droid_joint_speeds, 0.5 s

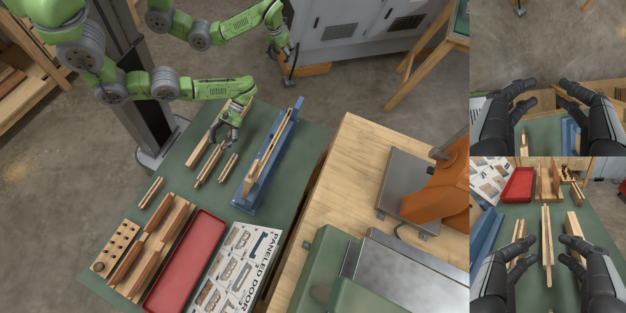R joints -39 3 67 13 61 165 -44, 440 -104 83, -5 -82 -57, -100 4 3, 34, tips 19 -25 147, 18 25 146, -18 25 146, -18 -25 146. L joints 21 -20 73 71 124 131 -73, 495 390 168, 26 25 -93, 96 -7 25, 35, tips 18 25 147, 18 -25 146, -18 -25 146, -18 25 146. Torso joints 668. Base. Camera 712 -497 972, -19 38 -91, 88 47 1

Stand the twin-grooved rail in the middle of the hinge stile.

[0.02, 0.01, -0.14, 0.09, 0.17, -0.17, 0.18, 0.73, 0.000, 0.000, 0.000, 0.000, 0.000, 0.000, 0.000, 0.000, 0.000, 0.000, 0.000, 0.000, 0.00, 0.00, 0.01, 0.00, 0.00, 0.01, 0.00, 0.73, 0.000, 0.000, 0.000, 0.000, 0.000, 0.000, 0.000, 0.000, 0.000, 0.000, 0.000, 0.000, -0.002, 0.000, 0.000, 0.000]
